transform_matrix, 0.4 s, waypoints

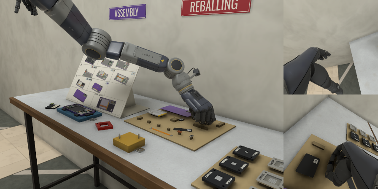R 398 -680 13, 15 -7 -99, -45 -89 0, 3, tips 18 33 106, 19 59 108, 6 44 68, -10 40 61, -21 40 55. L 493 278 446, 0 0 -100, -100 0 0, 96, tips 15 12 123, 21 -106 124, 4 -106 125, -13 -107 122, -28 -104 102. Base. Camera -424 -785 335, 89 38 -25, 40 -92 1
right matrix: 0.878 -0.454 0.154 0.398 -0.448 -0.891 -0.074 -0.680 0.171 -0.004 -0.985 0.013; gripper: 0.003; thumb: 0.018 0.033 0.106; index: 0.019 0.059 0.108; middle: 0.006 0.044 0.068; ring: -0.010 0.040 0.061; little: -0.021 0.040 0.055
left matrix: 0.000 -1.000 -0.003 0.493 -1.000 0.000 -0.002 0.278 0.002 0.003 -1.000 0.446; gripper: 0.096; thumb: 0.015 0.012 0.123; index: 0.021 -0.106 0.124; middle: 0.004 -0.106 0.125; ring: -0.013 -0.107 0.122; little: -0.028 -0.104 0.102
base: 0.000 0.000 0.000

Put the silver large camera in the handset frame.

right matrix: 0.878 -0.453 0.153 0.398 -0.448 -0.891 -0.073 -0.680 0.170 -0.004 -0.985 0.031; gripper: 0.000; thumb: 0.019 0.037 0.104; index: 0.019 0.053 0.106; middle: 0.006 0.044 0.065; ring: -0.010 0.041 0.057; little: -0.021 0.041 0.052
left matrix: 0.000 -1.000 -0.002 0.493 -1.000 0.000 -0.002 0.278 0.002 0.002 -1.000 0.446
